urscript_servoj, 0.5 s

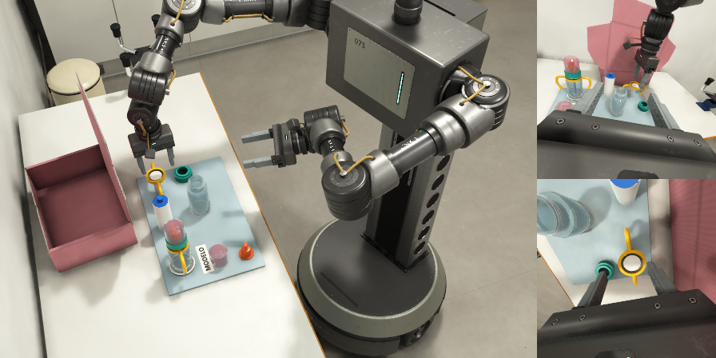R joints 103 30 -123 75 -68 18 -116, 610 -335 121, -1 -1 -100, 95 -32 -1, 70. L joints 81 -4 -101 124 -67 -93 -19, 453 -129 225, 79 -59 -17, -60 -80 0, 78. Torso joints 773. Base. Camera 1106 753 1366, -42 -51 -75, -76 65 -2
servoj([1.8048, 0.5279, -2.1543, 1.3153, -1.1784, 0.3120, -2.0312]) # right
rq_move(94) # right
servoj([1.4089, -0.0694, -1.7557, 2.1576, -1.1773, -1.6304, -0.3345]) # left
rq_move(74) # left
set_torso([0.773])
set_base([0.000, 0.000, 0.0000])

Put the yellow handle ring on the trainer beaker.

servoj([1.7834, 0.5153, -2.1566, 1.2609, -1.1680, 0.3145, -2.0212]) # right
set_base([0.000, 0.000, 0.0004])
